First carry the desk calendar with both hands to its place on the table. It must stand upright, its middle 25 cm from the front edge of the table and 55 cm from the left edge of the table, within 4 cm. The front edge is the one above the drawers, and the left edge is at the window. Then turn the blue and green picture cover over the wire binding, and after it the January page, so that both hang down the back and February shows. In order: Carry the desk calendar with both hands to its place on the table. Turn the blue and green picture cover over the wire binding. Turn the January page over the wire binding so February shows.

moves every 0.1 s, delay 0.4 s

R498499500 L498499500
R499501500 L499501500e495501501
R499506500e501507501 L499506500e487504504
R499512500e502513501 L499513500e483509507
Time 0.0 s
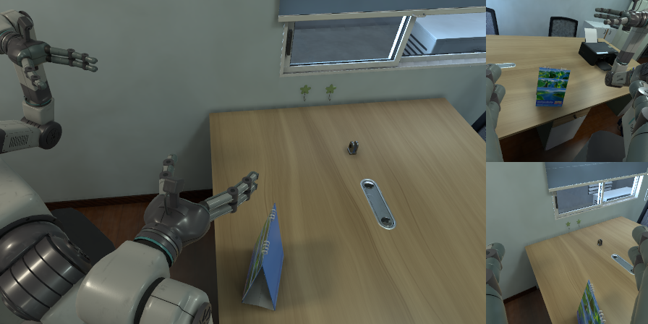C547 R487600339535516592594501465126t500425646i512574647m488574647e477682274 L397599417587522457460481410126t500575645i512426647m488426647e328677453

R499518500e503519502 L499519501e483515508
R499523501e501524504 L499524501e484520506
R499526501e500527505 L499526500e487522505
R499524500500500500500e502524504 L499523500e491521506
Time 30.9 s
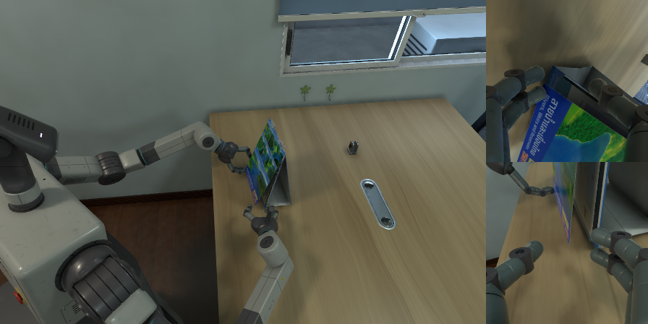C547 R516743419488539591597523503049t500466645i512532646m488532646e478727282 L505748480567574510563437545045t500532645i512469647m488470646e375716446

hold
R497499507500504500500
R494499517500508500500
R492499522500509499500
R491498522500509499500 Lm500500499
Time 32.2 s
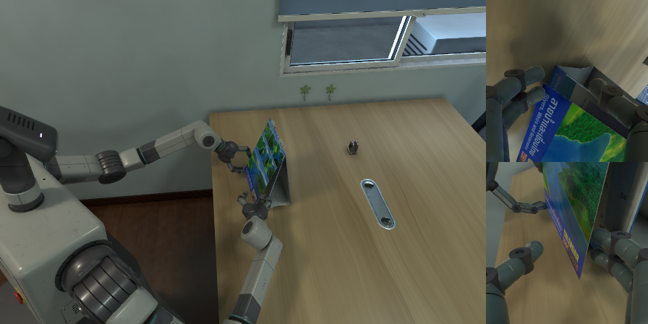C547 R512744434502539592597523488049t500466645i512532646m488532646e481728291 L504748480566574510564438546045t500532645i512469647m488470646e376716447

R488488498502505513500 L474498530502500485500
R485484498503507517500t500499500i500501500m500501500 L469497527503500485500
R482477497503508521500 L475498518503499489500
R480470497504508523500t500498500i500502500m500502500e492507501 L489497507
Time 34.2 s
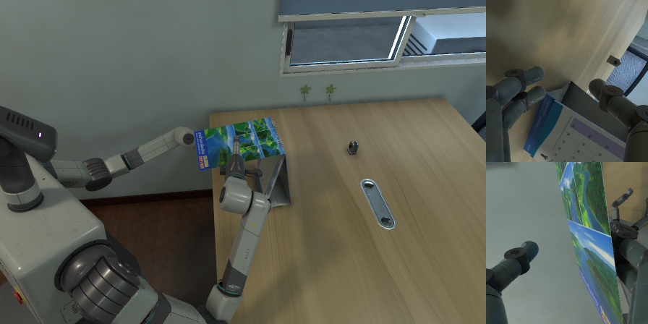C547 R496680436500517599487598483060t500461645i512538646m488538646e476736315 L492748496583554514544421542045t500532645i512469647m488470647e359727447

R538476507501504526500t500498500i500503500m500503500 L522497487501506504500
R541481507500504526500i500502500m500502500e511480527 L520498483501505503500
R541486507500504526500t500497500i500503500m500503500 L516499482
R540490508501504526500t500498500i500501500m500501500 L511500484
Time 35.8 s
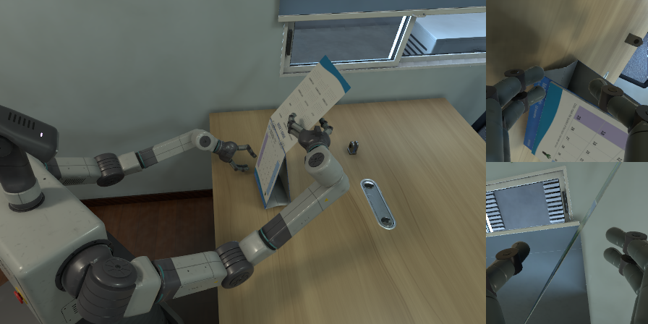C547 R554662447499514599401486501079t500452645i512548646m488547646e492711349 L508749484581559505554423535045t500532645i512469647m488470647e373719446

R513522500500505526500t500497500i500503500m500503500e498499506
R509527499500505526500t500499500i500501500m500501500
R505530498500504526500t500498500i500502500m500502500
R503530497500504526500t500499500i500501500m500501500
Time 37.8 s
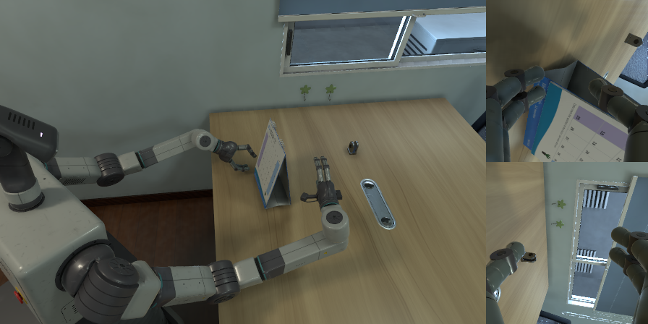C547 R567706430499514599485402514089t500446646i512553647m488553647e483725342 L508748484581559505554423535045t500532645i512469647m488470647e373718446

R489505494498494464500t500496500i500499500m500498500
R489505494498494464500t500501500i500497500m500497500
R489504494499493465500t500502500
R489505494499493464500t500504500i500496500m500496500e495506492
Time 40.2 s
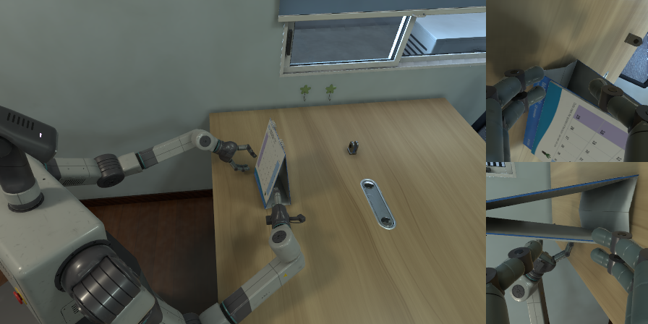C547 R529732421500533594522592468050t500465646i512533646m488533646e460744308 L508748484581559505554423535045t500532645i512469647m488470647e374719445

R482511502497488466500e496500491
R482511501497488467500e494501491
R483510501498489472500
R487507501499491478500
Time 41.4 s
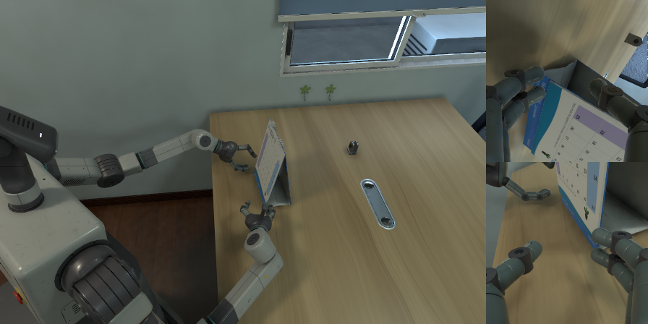C547 R514744422502539592597522488051t500465646i512533646m488533646e456744297 L508748484581559505554423535045t500532645i512469647m488470647e374719445

L506502499500500501500
L503498501
L501499501
hold
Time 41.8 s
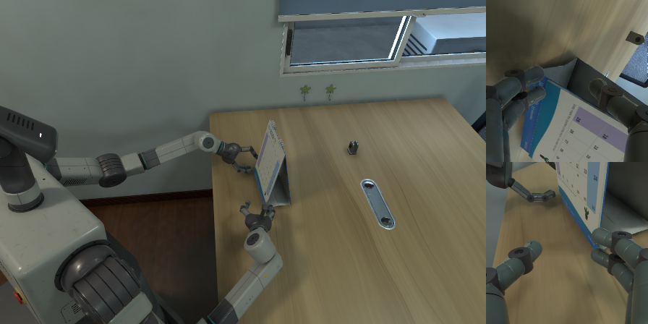C547 R514744422502539592597522488051t500465646i512533646m488533646e456744297 L512750482581559504554424535045t500532645i512469647m488470647e376717444

L500498499
hold
hold
L498498500
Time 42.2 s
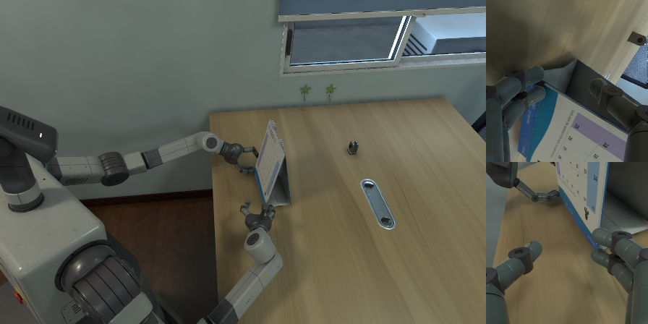C547 R514744422502539592597522488051t500465646i512533646m488533646e456744297 L514750483580559504555424535045t500532645i512469647m488470647e379715444

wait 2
L499498500
hold
L500498499
Lm500499500
hold
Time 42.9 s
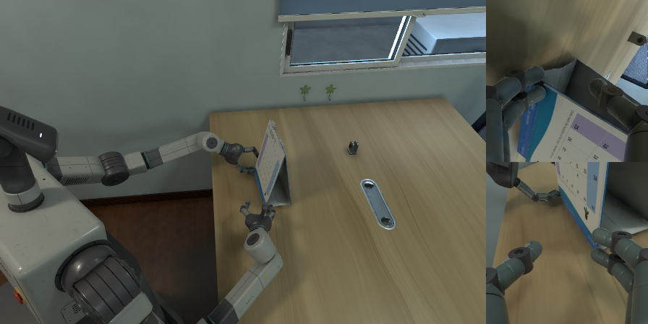C547 R514744422502539592597522488051t500465646i512533646m488533646e456744297 L514751483580560504555424535045t500532645i512469647m488470647e380715444

hold
L499498500
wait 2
L499498499
L499497500m500501499
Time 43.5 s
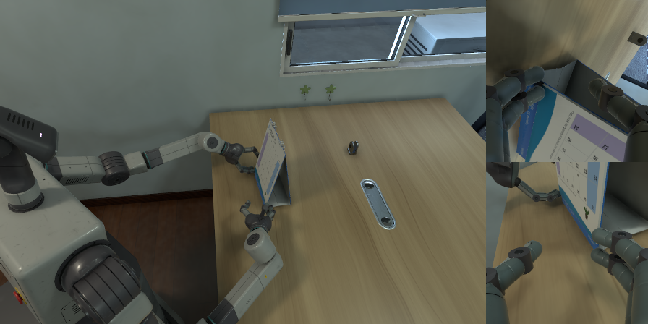C547 R514744422502539592597522488051t500465646i512533646m488533646e456744297 L515751483580560504555424535045t500532645i512469647m488469647e380714443

hold
L499497500
L499497499
hold
L498498499m500502500
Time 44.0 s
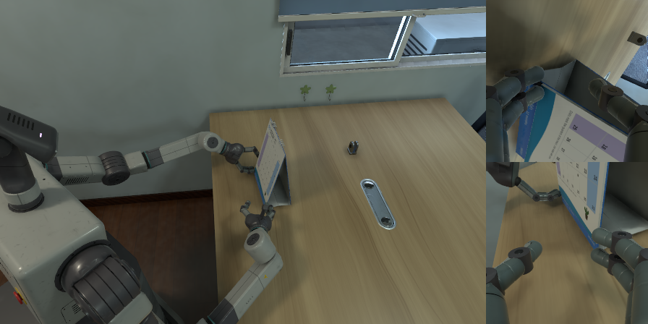C547 R514744422502539592597522488051t500465646i512533646m488533646e456744297 L515750483580560504555424535046t500532645i512469647m488468646e381714444

hold
Lm500503500
hold
Lm500503500
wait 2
Lm500503500
hold
L498497500
L497497500
L497497500500500500500m500503500
L496497501500500501500
L496496501499500503500
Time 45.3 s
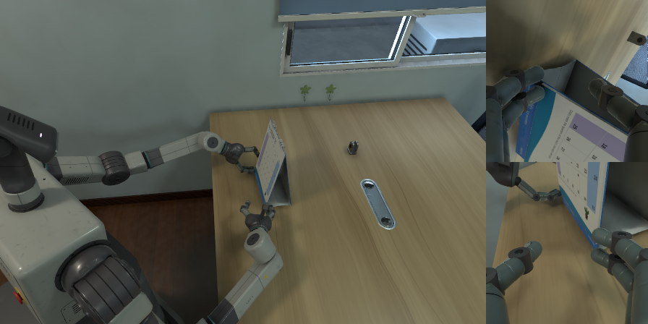C547 R514744422502539592597522488051t500465646i512533646m488533646e456744297 L515750483580560504555424535045t500532645i512469647m488469647e381714444

L496495501499500505500
L496495500499500506500
L496495501499500506500m500503499
L495495501499500506500
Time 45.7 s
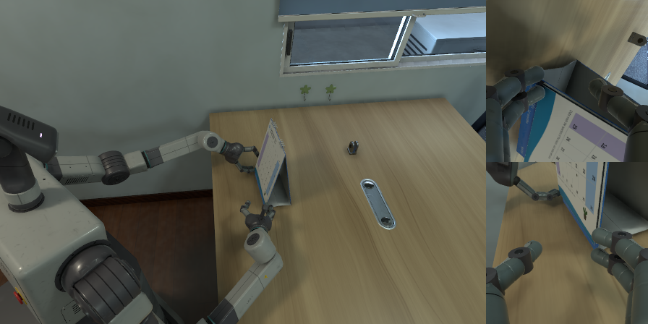C547 R514744422502539592597522488051t500465646i512533646m488533646e456744297 L514750483579561504556425535045t500532645i512469647m488469647e380714444

L495495501499500506500
L496495500498500506500m500503499
L496496500498500505500m500501499
L496497500499500504500m500498500
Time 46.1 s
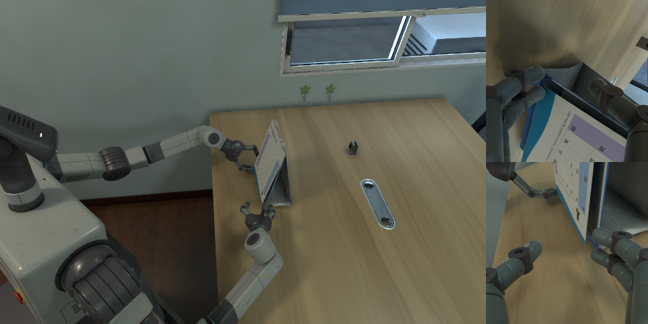C547 R514744422502539592597522488051t500465646i512533646m488533646e456744297 L513749484574567503562430536045t500532645i512469647m488469647e382710446

L496497500500500503500
L497497500500500502500
L497498500
hold
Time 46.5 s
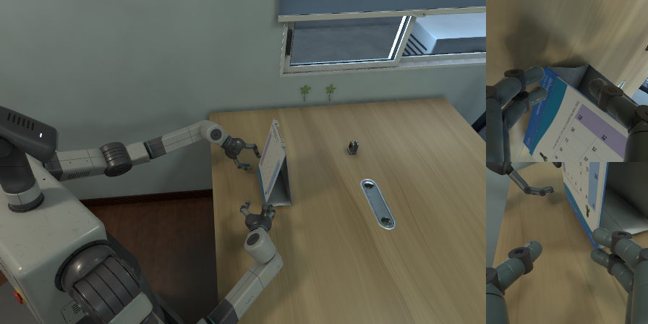C547 R514744422502539592597522488051t500465646i512533646m488533646e456744297 L512748484568573502567436538044t500532645i512469647m488471646e384706447

hold
L499499500500501499500
L503501499501503494500
L507503499502504489500
L508505499502505486500
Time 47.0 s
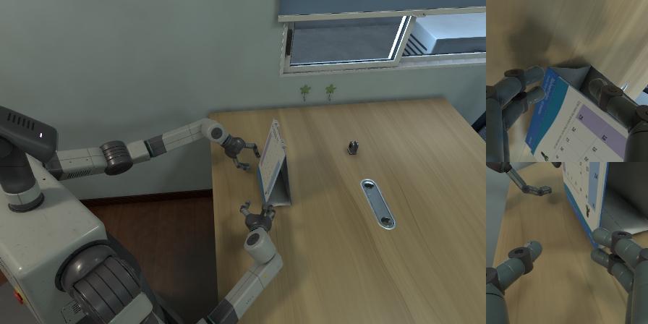C547 R514744422502539592597522488051t500465646i512533646m488533646e456744297 L511748484566575502569438538045t500532645i512469647m488469646e384705448

L508503500502505486500
L506503500
L505500500
L503497500500500499500
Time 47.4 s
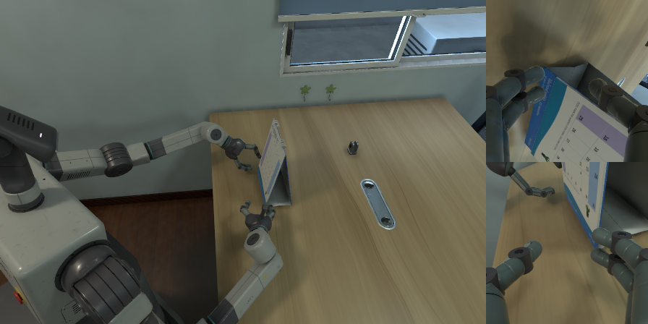C547 R514744422502539592597522488051t500465646i512533646m488533646e456744297 L513749484572569500565432534045t500532645i512469647m488469646e384707446

L501498500
L500498500
hold
hold
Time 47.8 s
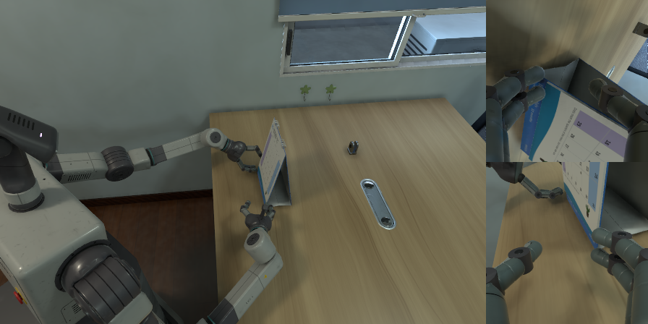C547 R514744422502539592597522488051t500465646i512533646m488533646e456744297 L517751484580560498558424530045t500532645i512469647m488469646e386708444

L498498499
hold
hold
hold
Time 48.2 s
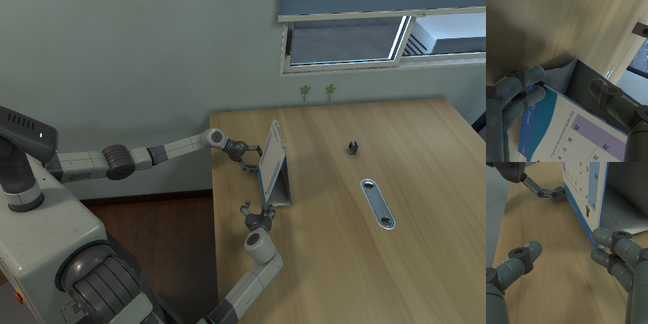C547 R514744422502539592597522488051t500465646i512533646m488533646e456744297 L518751484580560498558424530045t500532645i512469647m488469646e387706443

L499498499
hold
L499498499
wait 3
L498497500
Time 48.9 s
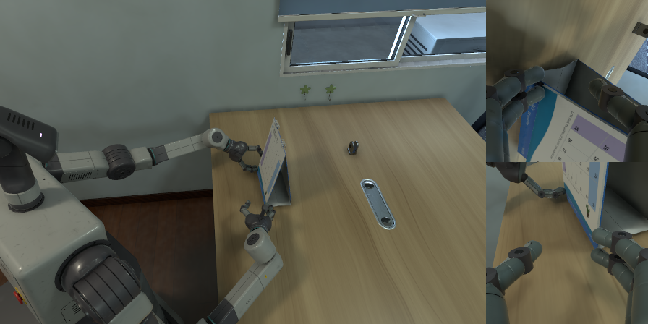C547 R514744422502539592597522488051t500465646i512533646m488533646e456744297 L519751484580560498558424530045t500532645i512469647m488469646e388705443

hold
L499496499m500500501
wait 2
L498497499m500501500
hold
L498496500
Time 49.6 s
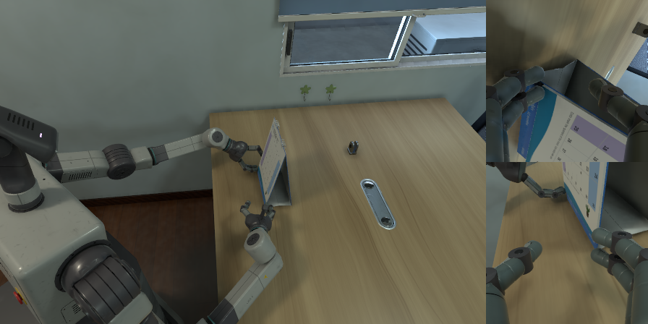C547 R514744422502539592597522488051t500465646i512533646m488533646e456744297 L519751484580560498558424530046t500532645i512469647m488468647e388705443

Lm500502499
hold
L498497499
L499496499
hold
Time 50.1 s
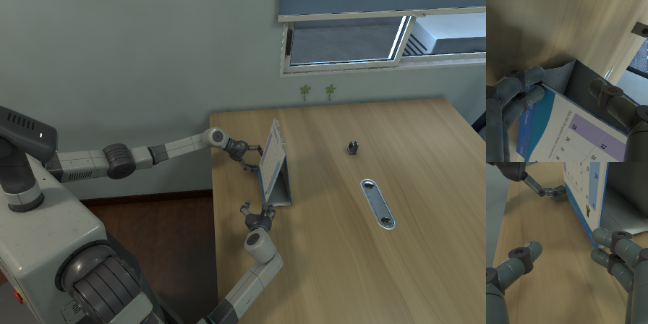C547 R514744422502539592597522488051t500465646i512533646m488533646e456744297 L519750485580560498558424530046t500532645i512469647m488468647e388705443

L497498499
Lm500504499
hold
Lm500503500
hold
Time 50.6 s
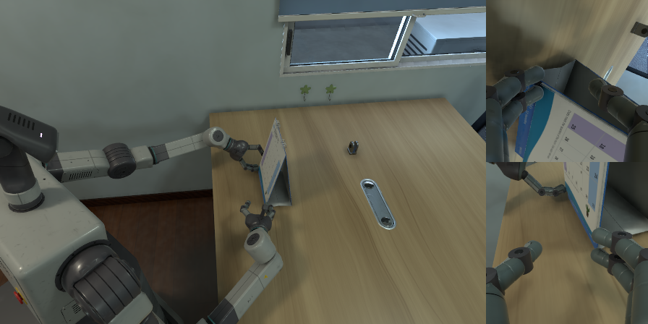C547 R514744422502539592597522488051t500465646i512533646m488533646e456744297 L520750485580560498558424530046t500532645i512469647m488467647e388704443

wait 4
L497497500
L496496500
L495496500500500502500
L495496500500500504500m500503499
L495496501499500505500m500499500
L494496501499500506500
L495495500499500507500
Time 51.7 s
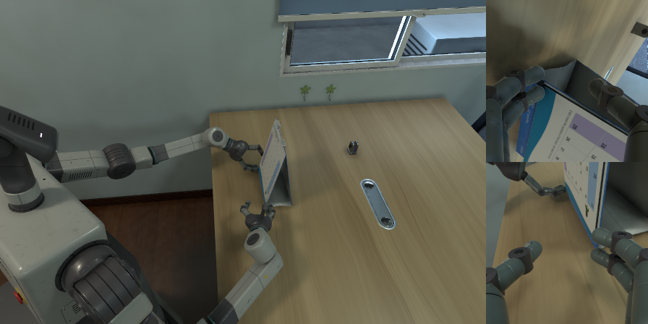C547 R514744422502539592597522488051t500465646i512533646m488533646e456744297 L519750485580560498558424530045t500532645i512469647m488470647e388705444

L495496501500500507500
L495495500500500506500
L494495500499500505500
L494496500499500505500
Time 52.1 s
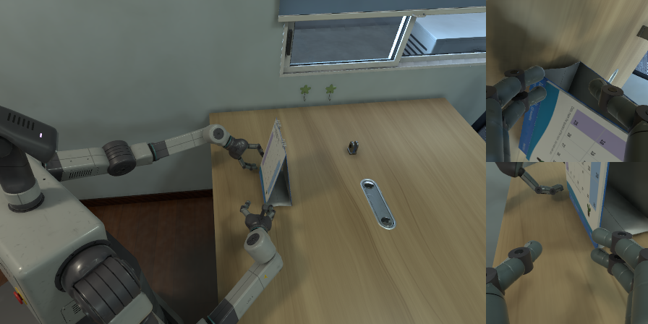C547 R514744422502539592597522488051t500465646i512533646m488533646e456744297 L518749485575566497564429531045t500532645i512469647m488470647e390700445

L495496500500500504500
L495496499500500503500
hold
hold
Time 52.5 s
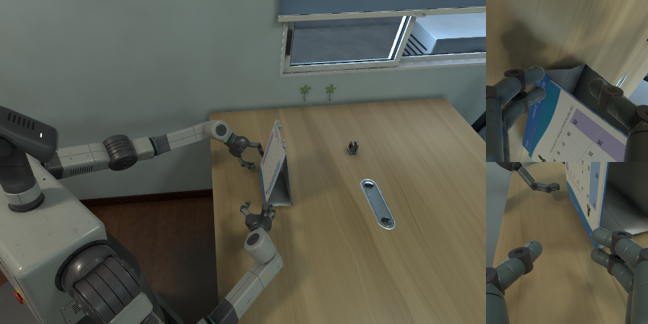C547 R514744422502539592597522488051t500465646i512533646m488533646e456744297 L517748486569572497569435532045t500532645i512469647m488470647e391695446

hold
hold
hold
L496497497
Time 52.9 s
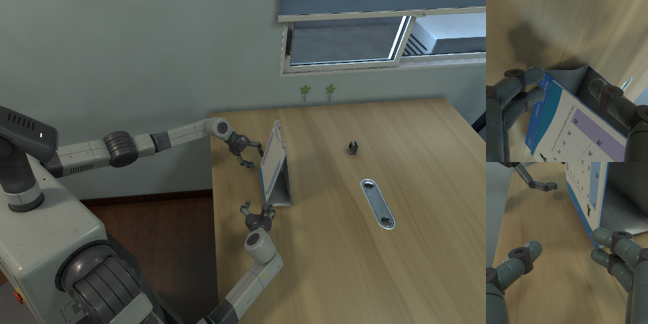C547 R514744422502539592597522488051t500465646i512533646m488533646e456744297 L516748486566575496572438532045t500532645i512469647m488470647e393692446

hold
hold
hold
R506495500498498499500t500506500i500495500m500495500 L492497501500499497500
R513492500496495498500t500511500i500490500m500490500 L484496499501497494500
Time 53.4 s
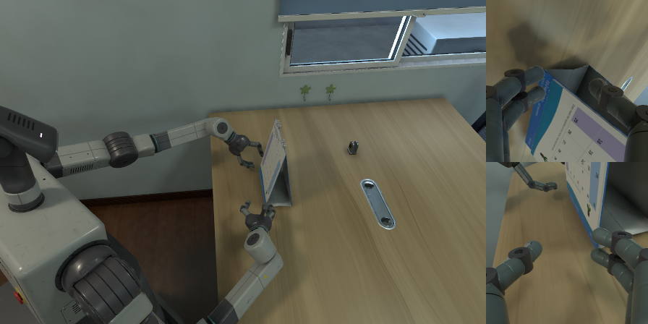C547 R514744422502539592597522488051t500465646i512533646m488533646e456744297 L516748486566575496572438532045t500532645i512469647m488470647e392693446

R521488502494492496500t500506499i500495500m500496500 L475498497501496492500
R526484503493490495500t500502500i500499500 L471496495501496489500
R525478507494492496500t500503500i500497500m500497500 L474495496501497490500
R519475512495495498500t500509498i500494499m500493499 L479496496501498492500
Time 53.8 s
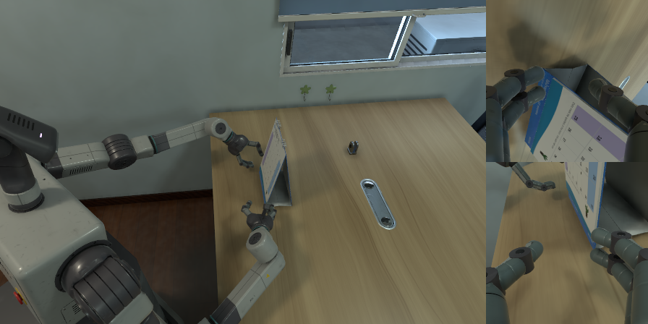C547 R517743422501541591597521490046t500468646i512531646m488531646e458743297 L514747486568573497570436533045t500532645i512469647m488470647e390696447

R510477520497497499500t500502500i500498500m500498500e522488527 L485496497501498493500
R505481524t500504499i500497500m500497500 L488498498501499495500
R500489525t500498501i500500501m500500501
R498497521 L497498500
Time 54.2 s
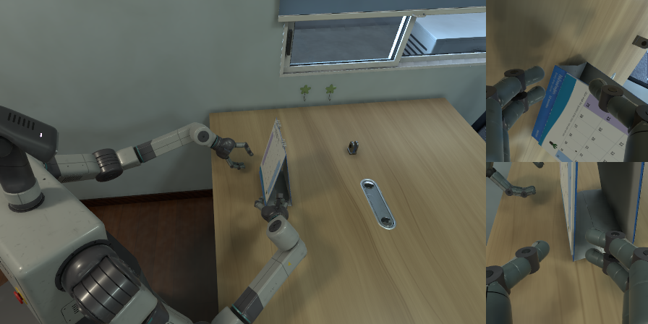C547 R527735425491549587599516501032t500476645i512525646m488524646e477735305 L503746484578562503558426535045t500532645i512469647m488470647e369718449

R498501516t500498501
R498500511
R498499505t500499500
hold
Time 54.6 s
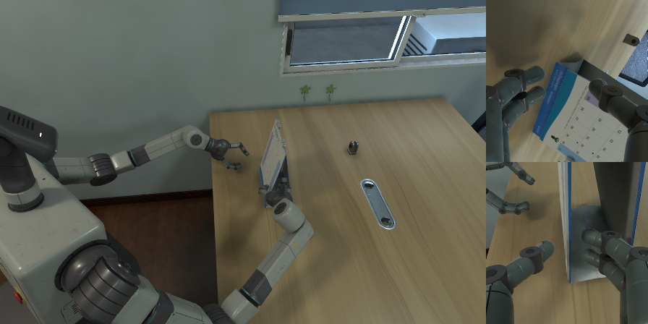C547 R529731434490551586599515502028t500478645i512523647m488523647e481733312 L500745484581559505554423535045t500532645i512469647m488470647e365722449

hold
Rt500503500i500496500m500496500
Rt500505500i500494500m500494500
Rt500505500i500494500m500494500
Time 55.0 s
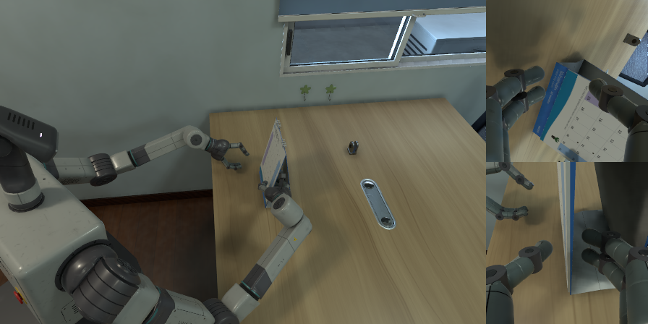C547 R528731438491550586599515502030t500476646i512523647m488523647e481732316 L500746484581559505554423535045t500532645i512469647m488470647e365722449

Rt500505500i500494500m500494500
Rt500505500i500494500m500494500
Rt500505500i500494500m500494500
Rt500505500i500494500m500494500
Rt500505500i500494500m500494500
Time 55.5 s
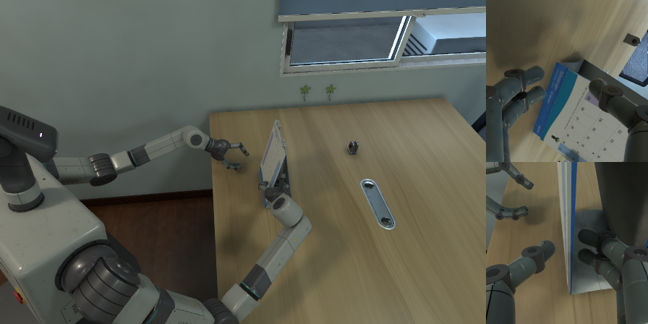C547 R528731438491550586599515502021t500480646i512519647m488518647e481732316 L500746484581559505554423535045t500532645i512469647m488470647e365722449

Rt500505500i500494500m500494500
Rt500505500i500494499m500498499
Rt500505500i500498499
Rt500505498i500495498m500494498
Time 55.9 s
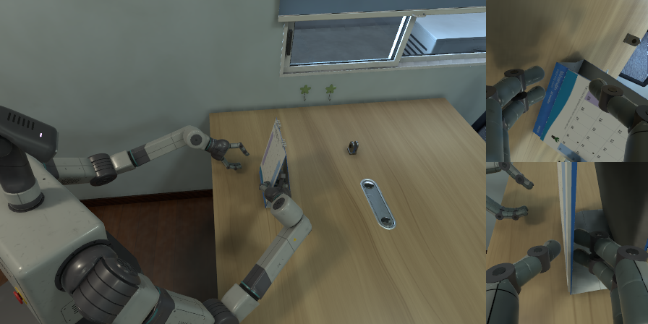C547 R528731438491550586599515502009t500486646i512512647m488512647e481732316 L500746484581559505554423535045t500532645i512469647m488470647e365722449

Rt500513493i500488495m500487495
Rt500520488i500481491m500481491
Rt500521487i500481490m500480490
Rt500522487i500481490
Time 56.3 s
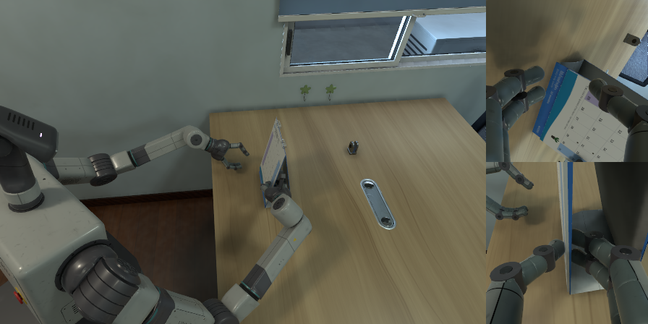C547 R528731438491550586599515502001t500491646i512508647m488509647e481732316 L500746484581559505554423535045t500532645i512469647m488470647e365722449

Rt500521488
L499498500
L500498500
L500498500
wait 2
R498497499500497500500
R498497498501495500500
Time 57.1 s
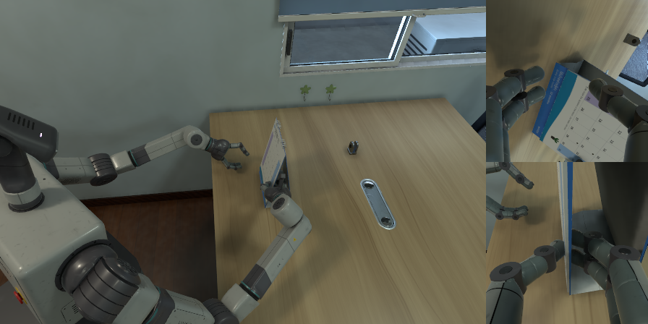C547 R528731438491550586599515502000t500492645i512507647m488507647e481732316 L501746484581559505554423535045t500532645i512469647m488470647e365722449

R497498498501493500500
R495498498500491500500
R495497498500490500500
R496498497500491499500
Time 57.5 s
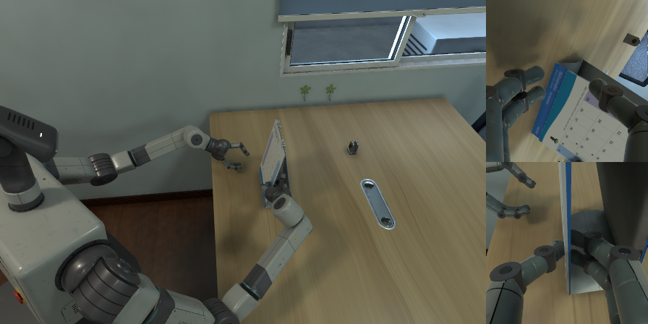C547 R528731438489550586599515504000t500492645i512507647m488507647e481732316 L501746484581559505554423535045t500532645i512469647m488470647e365722449

R496498497500494499500
R497497498500496500500m500483492
hold
hold
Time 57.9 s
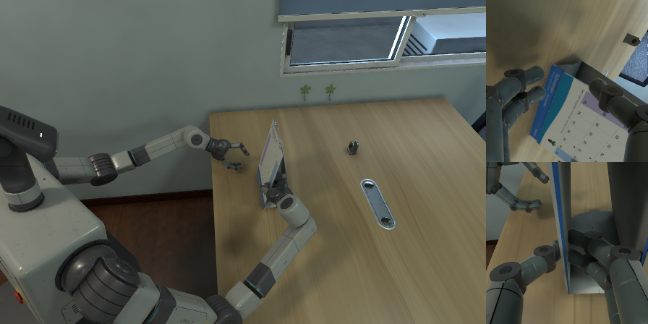C547 R527731437478550584597515517000t500491645i512507647m488506646e483731318 L501746484581559505554423535045t500532645i512469647m488470647e365722449

hold
Rt500512495i500490496m500491497
Rt500501500i500499500m500499500
R498498500t500499500i500501500m500501500
